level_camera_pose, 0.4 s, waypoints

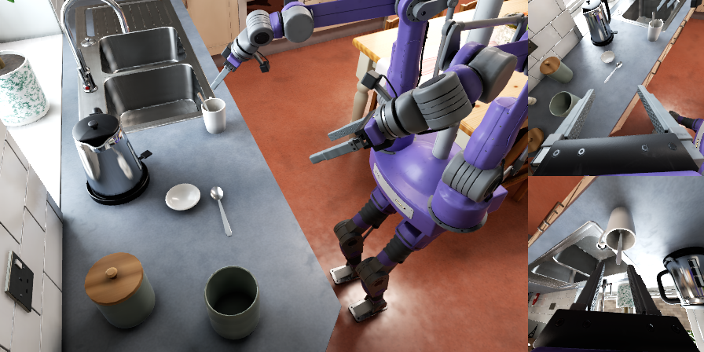R -150 649 1017, -57 80 19, -31 0 -95, 42. L 123 513 562, -65 69 31, 51 10 85, 80. Camera 839, 0 73 68, 100 1 0
R463662504443580519469500405042 L531628390435569531551510585080

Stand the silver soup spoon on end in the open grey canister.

R464652506439576520469500405042 L515645392449578535567511574044
